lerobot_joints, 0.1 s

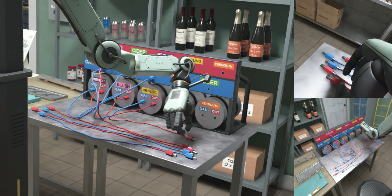R joints 27 27 59 -33 -110 151, 458 -342 52, 1 -30 -96, -100 -6 0, 12, tips 22 35 129, 24 78 131, 8 52 90, -13 48 80. Torso joints 777. Base. Camera -860 -985 558, 82 51 -25, 54 -84 7
{"j1.pos": 26.6, "j2.pos": 27.0, "j3.pos": 58.9, "j4.pos": -32.7, "j5.pos": -110.5, "j6.pos": 150.9, "grip.pos": 10, "thumb_x.pos": 22.5, "thumb_y.pos": 34.5, "thumb_z.pos": 129.0, "index_x.pos": 23.5, "index_y.pos": 78.4, "index_z.pos": 130.9, "middle_x.pos": 7.7, "middle_y.pos": 52.2, "middle_z.pos": 89.7, "ring_x.pos": -13.4, "ring_y.pos": 48.5, "ring_z.pos": 79.7, "t1.pos": 777.1, "forward.pos": 0.0, "left.pos": 0.0, "turn_left.pos": 0.0}

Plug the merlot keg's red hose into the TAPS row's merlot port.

{"j1.pos": 26.6, "j2.pos": 26.8, "j3.pos": 60.0, "j4.pos": -33.0, "j5.pos": -111.3, "j6.pos": 150.3, "grip.pos": 10, "thumb_x.pos": 22.5, "thumb_y.pos": 35.0, "thumb_z.pos": 129.0, "index_x.pos": 23.6, "index_y.pos": 78.5, "index_z.pos": 130.6, "middle_x.pos": 7.4, "middle_y.pos": 52.4, "middle_z.pos": 89.8, "ring_x.pos": -13.4, "ring_y.pos": 48.5, "ring_z.pos": 80.0, "t1.pos": 756.9, "forward.pos": 0.0, "left.pos": 0.0, "turn_left.pos": 0.0}
